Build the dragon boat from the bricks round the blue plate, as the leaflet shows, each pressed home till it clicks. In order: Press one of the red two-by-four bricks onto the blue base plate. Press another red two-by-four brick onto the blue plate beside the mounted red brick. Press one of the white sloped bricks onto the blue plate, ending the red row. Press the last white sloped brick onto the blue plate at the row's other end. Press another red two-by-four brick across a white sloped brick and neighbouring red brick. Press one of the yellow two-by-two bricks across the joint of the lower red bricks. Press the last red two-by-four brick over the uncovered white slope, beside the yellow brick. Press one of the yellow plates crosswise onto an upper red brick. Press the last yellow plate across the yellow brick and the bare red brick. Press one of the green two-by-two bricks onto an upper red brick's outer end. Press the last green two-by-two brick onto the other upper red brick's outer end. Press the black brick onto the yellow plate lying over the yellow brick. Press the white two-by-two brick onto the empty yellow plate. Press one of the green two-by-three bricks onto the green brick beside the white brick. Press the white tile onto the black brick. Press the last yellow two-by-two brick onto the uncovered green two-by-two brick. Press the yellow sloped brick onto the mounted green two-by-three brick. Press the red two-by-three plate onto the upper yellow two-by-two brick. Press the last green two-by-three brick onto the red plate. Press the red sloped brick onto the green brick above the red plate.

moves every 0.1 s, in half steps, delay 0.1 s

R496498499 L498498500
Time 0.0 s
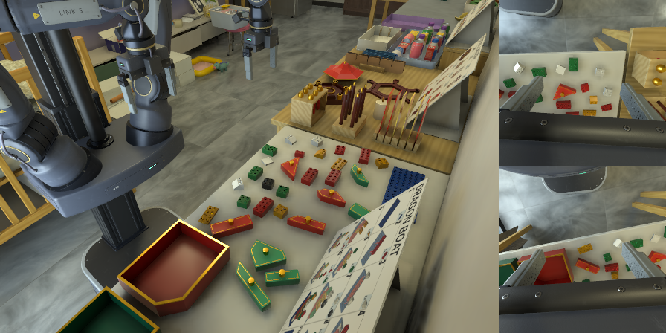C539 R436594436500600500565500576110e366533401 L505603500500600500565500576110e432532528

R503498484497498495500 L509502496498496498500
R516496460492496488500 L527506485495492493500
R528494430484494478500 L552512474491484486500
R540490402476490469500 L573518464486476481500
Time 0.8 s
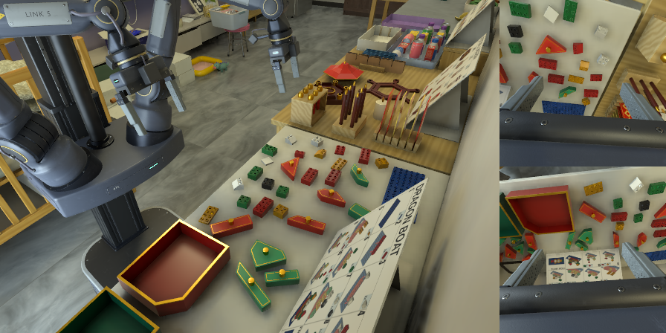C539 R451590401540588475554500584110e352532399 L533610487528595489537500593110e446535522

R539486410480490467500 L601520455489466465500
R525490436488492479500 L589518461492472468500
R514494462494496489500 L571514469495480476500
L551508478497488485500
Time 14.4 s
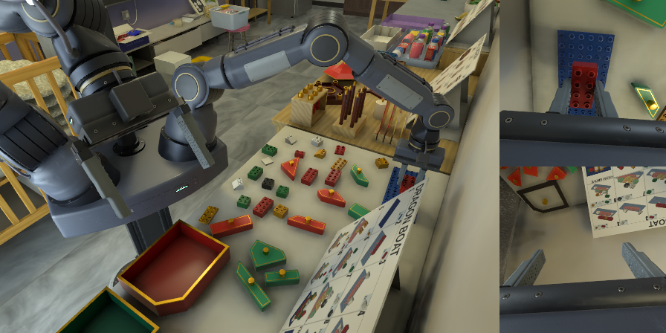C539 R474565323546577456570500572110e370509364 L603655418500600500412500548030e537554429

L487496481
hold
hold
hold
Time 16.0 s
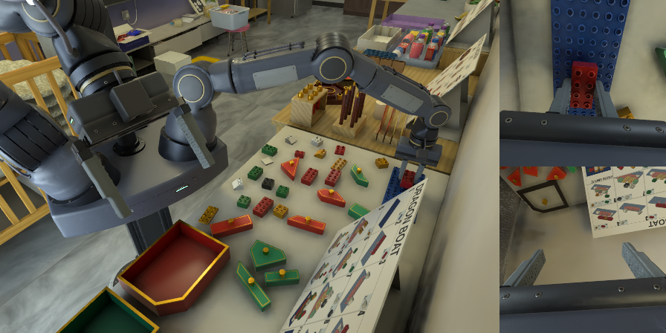C539 R474565324546577456570500572110e370509364 L614666437500600500412500548030e544570439

L498496500
hold
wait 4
L500496500
hold
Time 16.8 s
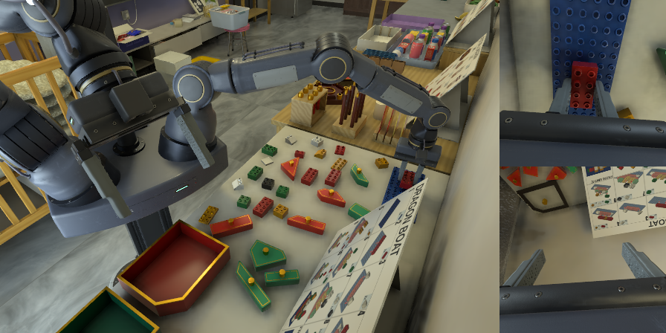C539 R474565324546577456570500572110e370509364 L614666437500600500412500548030e544570439

L498498500
hold
L496498500
hold
L498498500
L498502500
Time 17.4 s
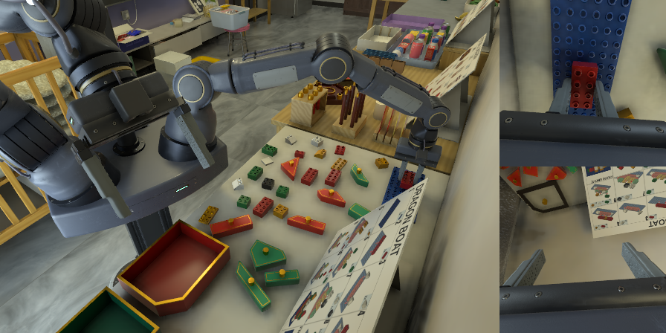C539 R474565324546577456570500572110e370509364 L614666437500600500412500548030e544570439

L496506500
L496506500
L498504500
L498502500
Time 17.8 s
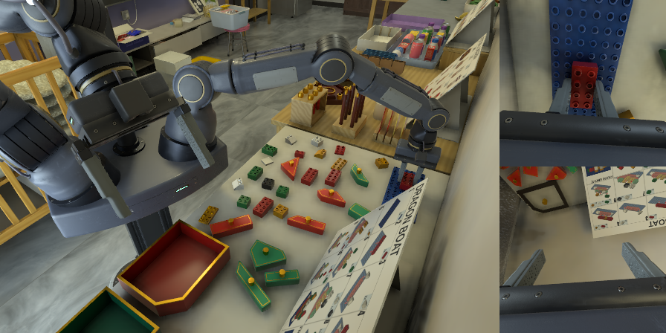C539 R474565324546577456570500572110e370509364 L614667437500600500412500548030e545571439

L498502500
L496502500
L496506500
L496516500
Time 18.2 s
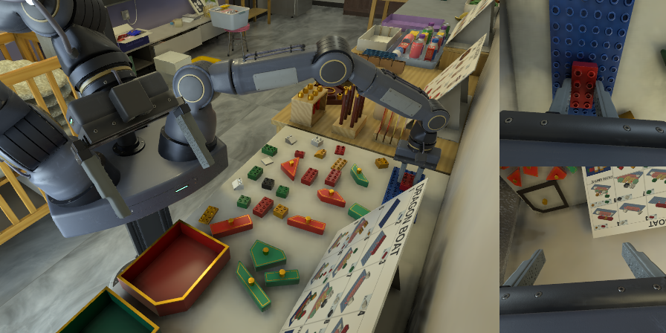C539 R474565324546577456570500572110e370509364 L614668437500600500412500548030e545571439

L496524500
L496530502
L496534502
hold
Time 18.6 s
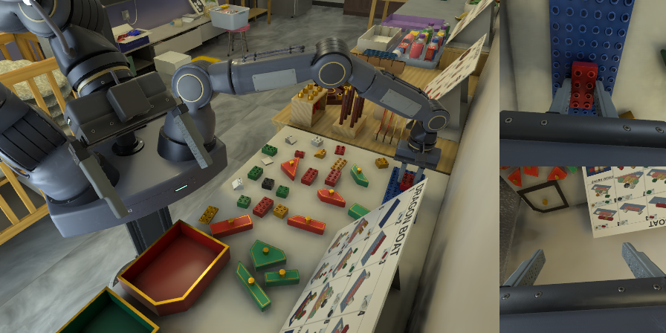C539 R473565323546577456570500572110e371509363 L614668437500600500412500548030e545573439

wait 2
L496516500
L496500500
L496490500
L496484502
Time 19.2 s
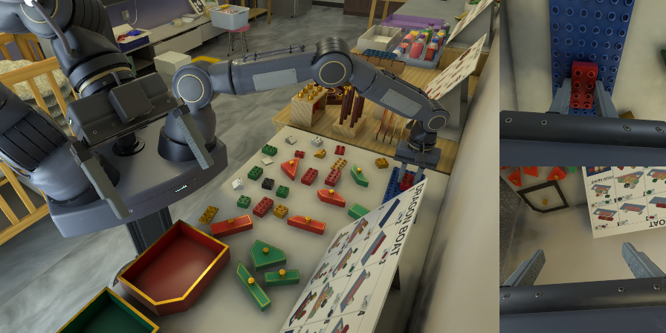C539 R474565323546577456570500572110e371510363 L614668437500600500412500548030e545571439

L496486502
hold
hold
L498496500
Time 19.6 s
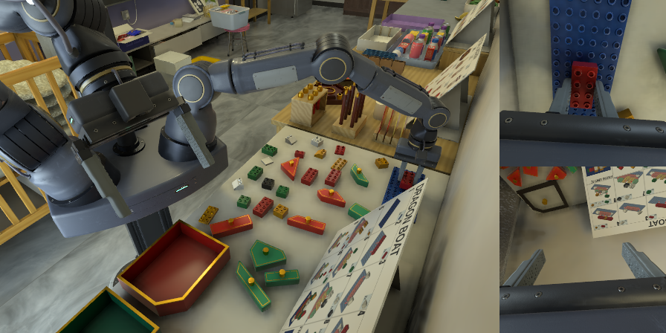C539 R474565324546577456570500572110e370509364 L614666437500600500412500548030e544570439

hold
L498498500
L498502500
L498504500
L498504500
L498504500
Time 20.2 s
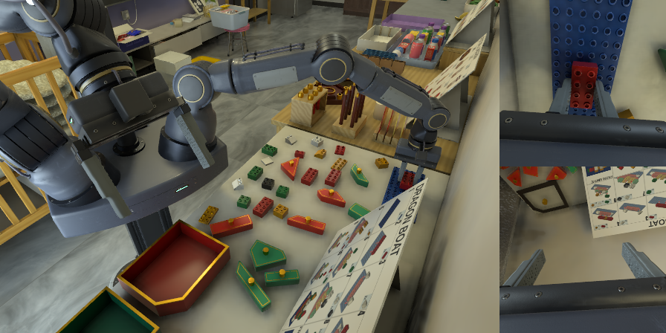C539 R474565324546577456570500572110e370509364 L614667437500600500412500548030e544571439

L498504500
L496504500
L496504500
L496514500
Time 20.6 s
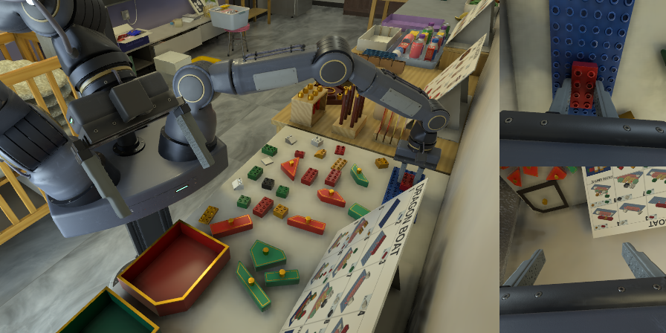C539 R474565324546577456570500572110e370509364 L614668437500600500412500548030e545571439

L496524500
L496532500
L496540502
L496542502
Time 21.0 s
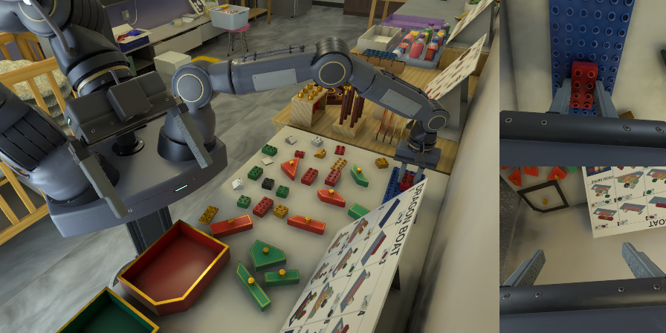C539 R473565323546577456570500572110e371509363 L614668437500600500412500548030e545573439

hold
hold
L496520500
L496500500
L496490500
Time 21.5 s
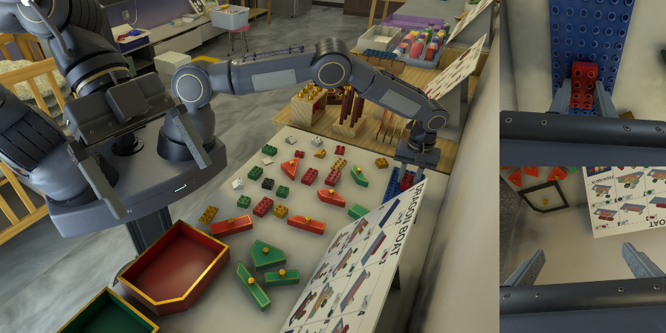C539 R474565323546577456570500572110e371510363 L614668437500600500412500548030e545572439

L496484502
L496486502
hold
hold
